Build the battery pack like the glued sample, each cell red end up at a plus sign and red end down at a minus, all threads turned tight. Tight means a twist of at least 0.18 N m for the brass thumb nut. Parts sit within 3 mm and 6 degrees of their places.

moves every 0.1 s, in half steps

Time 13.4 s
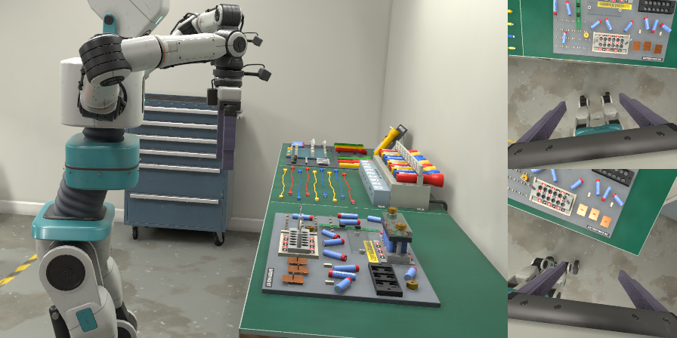C511 R488570608500600500516500401128e431513560 L481551701500600500516500401128e451493769

hold
B504500497
B514500489
B528499478
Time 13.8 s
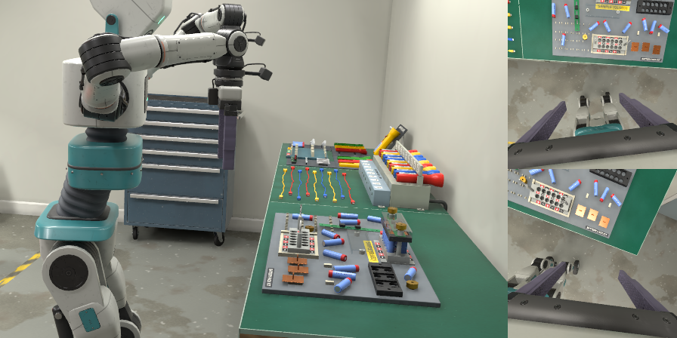C511 R489569606501600500514500401128e432513560 L485550699501600500514500401128e454493768

B541499469
B550499461
R501502498 B556498456
L499500498 B560497454
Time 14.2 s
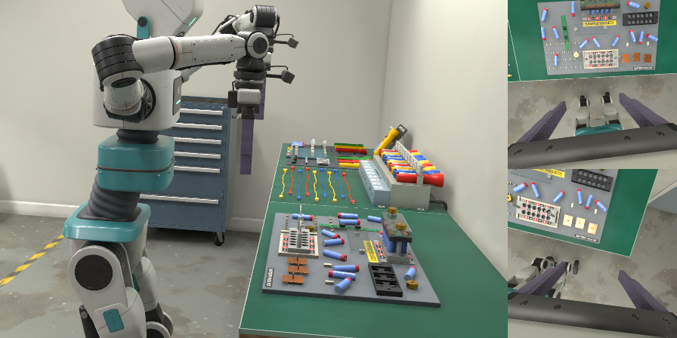C511 R502570597500600500501500400128e437514558 L509551689500600500501500400128e484493762

R499500498 B560497454
B555498456
B548498462
B539499470
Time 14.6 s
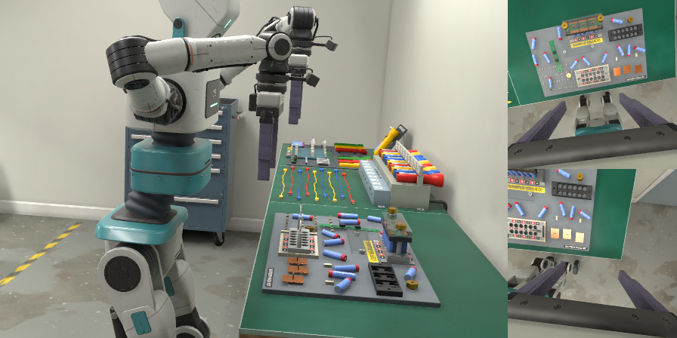C511 R512570586500600500490500401128e444514555 L530551677500600500490500401128e518493751

R498500501 B527499479
B513500489
R496498502 L496498502
hold
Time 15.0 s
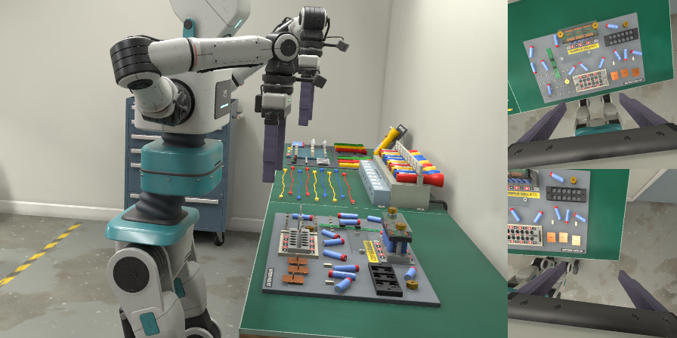C511 R515570582500600500485500401128e446513554 L537551673500600500486500401128e528493746

hold
hold
hold
hold
hold
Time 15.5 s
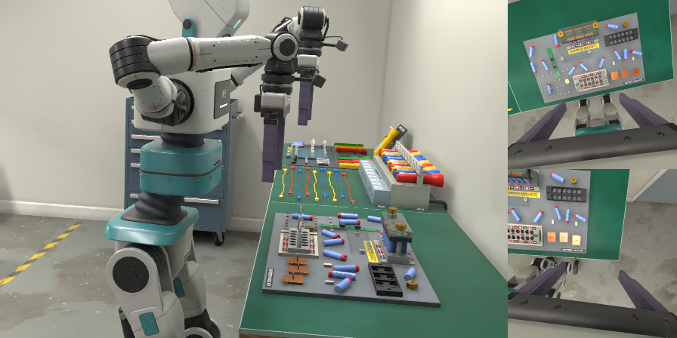C511 R515570583500600500486500401128e446513554 L537551673500600500486500401128e528493747

E510506
E534520
E563536
E580546
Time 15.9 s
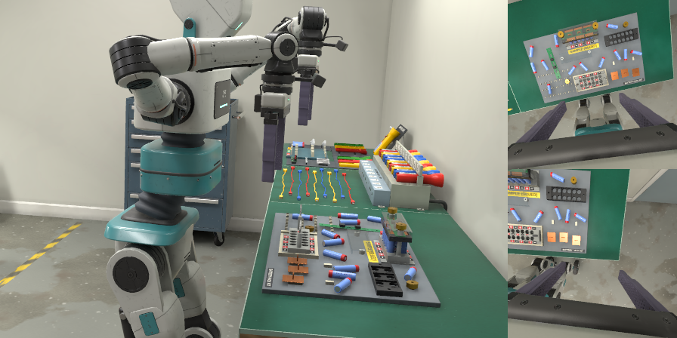C511 R515570583500600500486500401128e446513554 L537551673500600500486500401128e528493747

E577544
E553530
hold
hold
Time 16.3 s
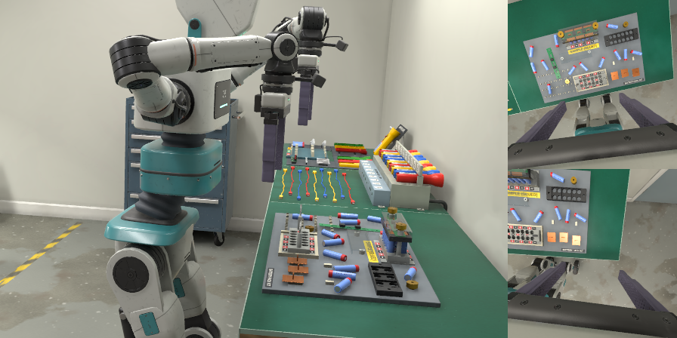C511 R515570583500600500486500401128e446513554 L537551673500600500486500401128e528493747

hold
hold
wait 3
R500500502502500500500
R503502510506502500500
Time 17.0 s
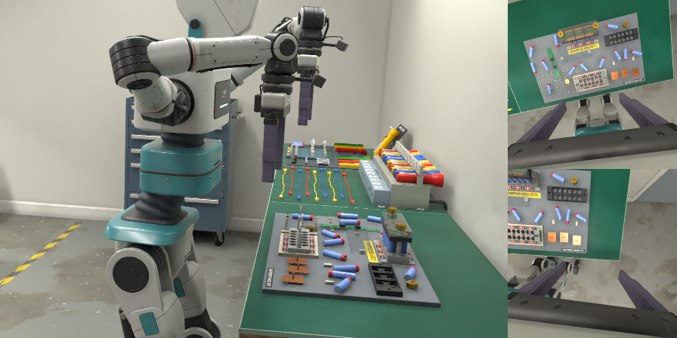C511 R515570583500600501485501401128e446514554 L537551673500600500486500401128e528493747

R506506520512504497500
R508508531520506494500e492512497
R511508543528508494500e490514497
R516504555534510493500e492520495
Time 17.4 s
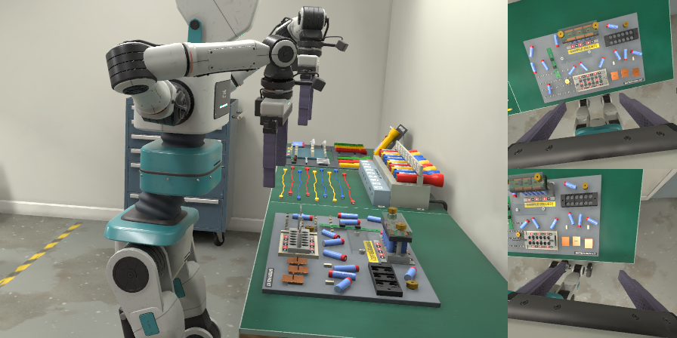C511 R517571591504598518481519404128e445516553 L537551673500600500486500401128e528493747

R523498566541512491500e489526493
R528490574547516490500e489534491
R534480580554520492500e489536491
R540466583562524491500e489540493
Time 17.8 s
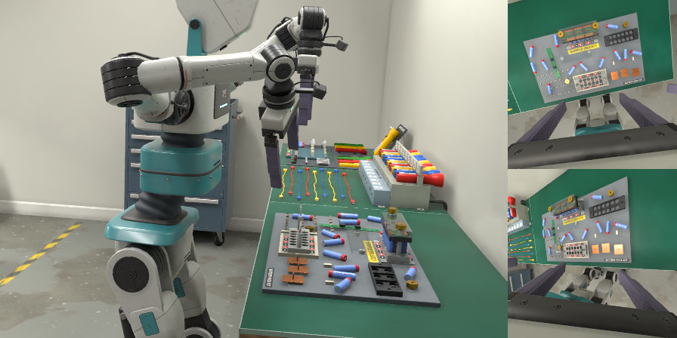C511 R524568608515584552471555421128e443522552 L537551673500600500486500401128e528493747

R548448583568526493500e491552491
R556430578574530494500e497556492
R565416565578534498500e502558494
R574402548582536502500e506562494
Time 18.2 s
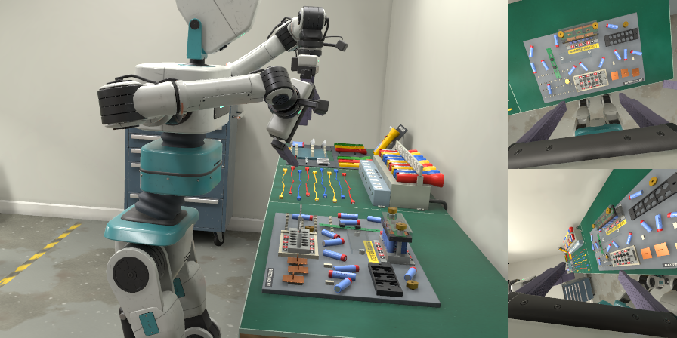C511 R537551624534543584459587472128e442533550 L537551673500600500486500401128e528493747

R580398526587538507500e510564497
R588400501589538515500e516564499
R599410478592538525500e526566502
R605432462593538533500e533564506
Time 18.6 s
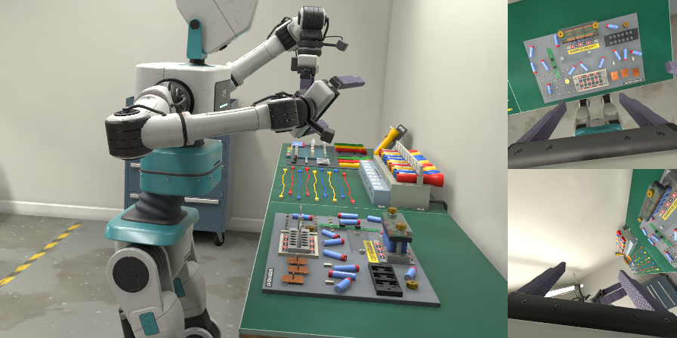C511 R554532624555496584450578537128e445547550 L537551673500600500486500401128e528493747

R608466450590536543500e537560509
R612502447588532551500e541554511
R611536457585528560500e551548514
R604570474580522570500e553542516
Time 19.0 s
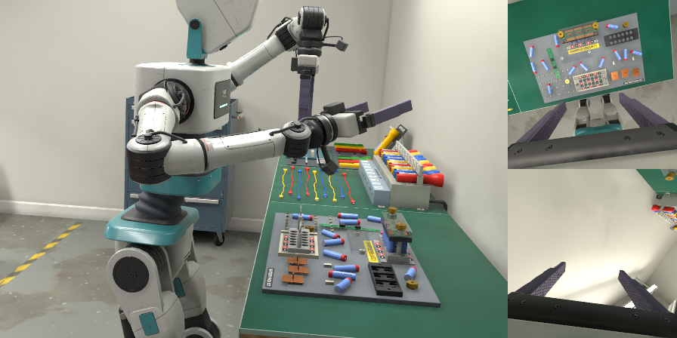C511 R582534613582476552447504585128e455559552 L537551673500600500486500401128e528493747

R594598495574518577500e558534518
R577618516568514581500e560524517
R553634542561510586500
R527644564553506588500
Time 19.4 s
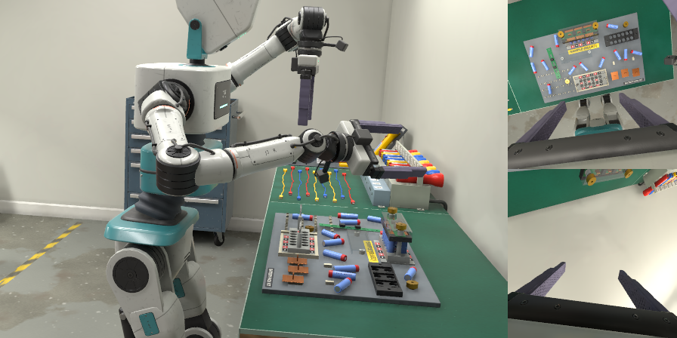C511 R597561619591510539476435572128e468564556 L537551673500600500486500401128e528493747

R502644572545508589500e562496519
R481634568537510589500e562484519
R467614547529516586500e560472517
R463590515522528583500e553462514
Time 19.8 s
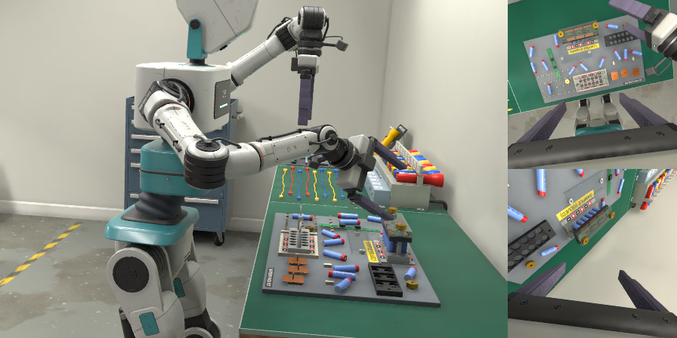C511 R592589631573556539534420550128e481562560 L537551673500600500486500401128e528493747

R465562483518540575500e547454512
R465538463513546567500e541450511
R462524453507550562500e537446511
R458516451500552556500e537446515
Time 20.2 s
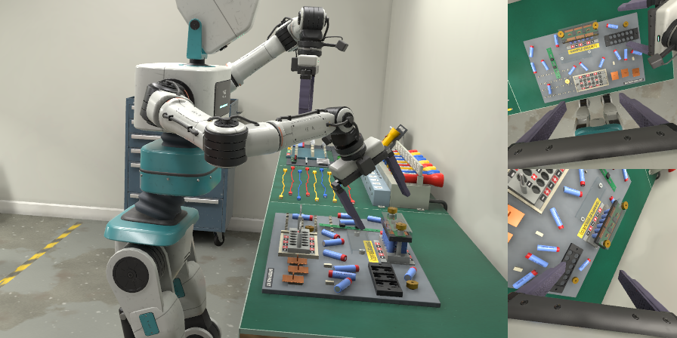C511 R584597623549584523582447522128e491551563 L537551673500600500486500401128e528493747

R456514449496550552500e533450517
R456512449490548549500e534454521
R458506447483548545500e540452527
R462498449481546540500e539454533
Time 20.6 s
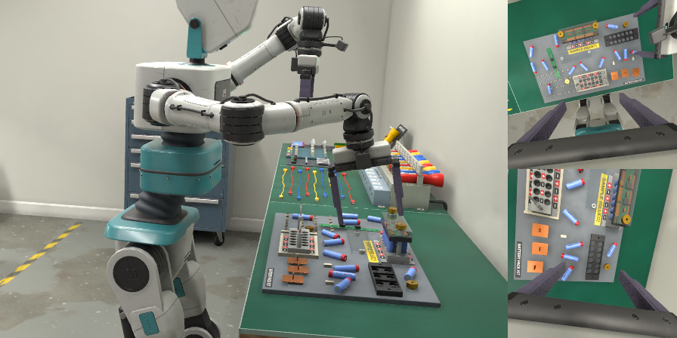C511 R575599613523597504597477493128e498540567 L537551673500600500486500401128e528493747

R464486451479542534500e530454530
R466480454478538530500e526456530
R471474458480534524500e524464528
R473470464479530520500e518468525
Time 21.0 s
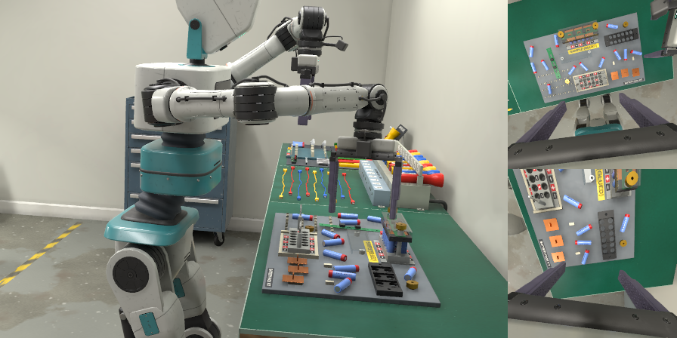C511 R567593602497599484593497463128e504531574 L537551673500600500486500401128e528493747

R476472472483524515500e514470521
R482474479487520511500e509474517
R489480483488514507500
R493486490492508505500
